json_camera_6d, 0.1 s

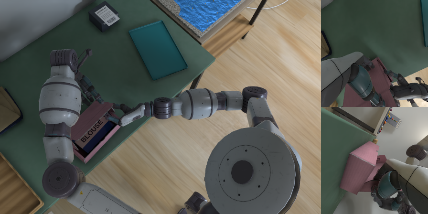R -241 0 1494, -87 -46 16, -48 75 -46, 0, tips 22 52 150, 29 69 153, 6 71 154. L -285 -30 1415, 56 74 39, 54 4 -84, 109, tips 21 7 153, 30 -123 155, 6 -123 155. Base. Camera 1509, 11 -39 -91
{"right": {"position": [-0.241, 0.000, 1.494], "rotation": [-0.093, 0.478, 0.873, -0.480, 0.747, -0.460], "gripper": 0.000, "thumb": [0.022, 0.052, 0.150], "index": [0.029, 0.069, 0.153], "middle": [0.006, 0.071, 0.154]}, "left": {"position": [-0.285, -0.030, 1.415], "rotation": [0.633, -0.677, 0.375, 0.538, 0.037, -0.842], "gripper": 0.109, "thumb": [0.021, 0.007, 0.153], "index": [0.030, -0.123, 0.155], "middle": [0.006, -0.123, 0.155]}, "base": [0.000, 0.000, 0.000]}

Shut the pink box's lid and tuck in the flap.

{"right": {"position": [-0.243, 0.000, 1.498], "rotation": [-0.085, 0.479, 0.874, -0.484, 0.747, -0.456], "gripper": 0.000, "thumb": [0.029, 0.074, 0.141], "index": [0.029, 0.053, 0.146], "middle": [0.006, 0.064, 0.151]}, "left": {"position": [-0.286, -0.029, 1.414], "rotation": [0.632, -0.679, 0.374, 0.544, 0.044, -0.838], "gripper": 0.109, "thumb": [0.021, 0.007, 0.153], "index": [0.030, -0.122, 0.155], "middle": [0.006, -0.122, 0.155]}, "base": [0.000, 0.000, 0.000]}
